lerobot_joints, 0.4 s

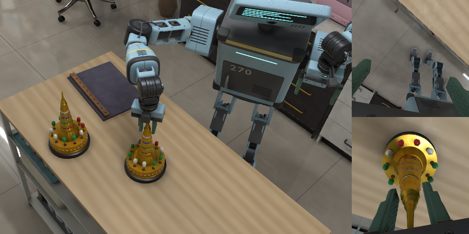R joints -52 139 77 78 -77 91 -152, 575 -290 227, 0 1 -100, -14 99 1, 36. L joints 8 143 43 108 144 -89 45, 364 233 427, 0 0 -100, 0 -100 0, 110. Torso joints 452. Base. Camera 1525 57 1356, -67 -17 -72, -34 94 9
{"right_j1.pos": -52.1, "right_j2.pos": 139.1, "right_j3.pos": 77.4, "right_j4.pos": 78.1, "right_j5.pos": -76.9, "right_j6.pos": 91.1, "right_j7.pos": -152.2, "right_grip.pos": 32, "left_j1.pos": 7.9, "left_j2.pos": 142.8, "left_j3.pos": 43.0, "left_j4.pos": 107.8, "left_j5.pos": 144.2, "left_j6.pos": -89.2, "left_j7.pos": 44.7, "left_grip.pos": 100, "t1.pos": 452.5, "forward.pos": 0.0, "left.pos": 0.0, "turn_left.pos": 0.0}

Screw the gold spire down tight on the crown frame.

{"right_j1.pos": -52.0, "right_j2.pos": 139.0, "right_j3.pos": 77.2, "right_j4.pos": 78.5, "right_j5.pos": -77.1, "right_j6.pos": 90.8, "right_j7.pos": -156.8, "right_grip.pos": 32, "left_j1.pos": 7.9, "left_j2.pos": 142.8, "left_j3.pos": 43.0, "left_j4.pos": 107.8, "left_j5.pos": 144.2, "left_j6.pos": -89.3, "left_j7.pos": 44.7, "left_grip.pos": 100, "t1.pos": 452.5, "forward.pos": 0.0, "left.pos": 0.0, "turn_left.pos": 0.0}
